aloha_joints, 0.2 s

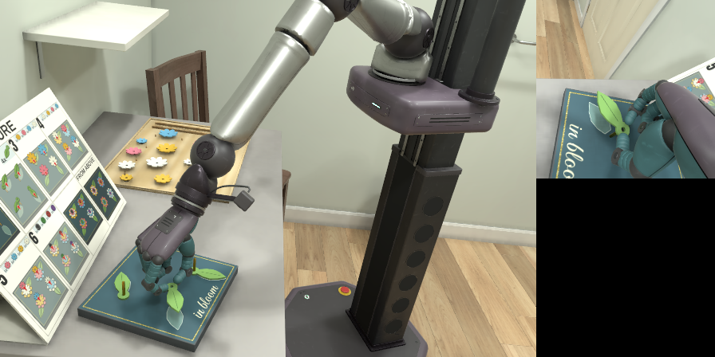R joints -29 74 -5 64 76 10 -72, 653 346 871, -3 9 -100, 85 52 2, 6, tips 18 32 107, 18 60 108, 6 44 65, -10 42 58, -22 41 53. Torso joints 829. Base. Camera 743 955 1429, -33 -82 -48, -94 31 11
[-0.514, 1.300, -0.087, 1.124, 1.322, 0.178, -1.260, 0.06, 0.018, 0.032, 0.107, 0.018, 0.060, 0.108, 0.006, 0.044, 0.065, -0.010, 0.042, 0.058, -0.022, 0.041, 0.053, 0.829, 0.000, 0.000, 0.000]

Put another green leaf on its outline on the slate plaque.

[-0.496, 1.318, -0.060, 1.113, 1.331, 0.164, -1.291, 0.00, 0.018, 0.034, 0.105, 0.019, 0.055, 0.105, 0.006, 0.044, 0.065, -0.010, 0.042, 0.058, -0.022, 0.041, 0.053, 0.829, 0.000, 0.000, 0.000]
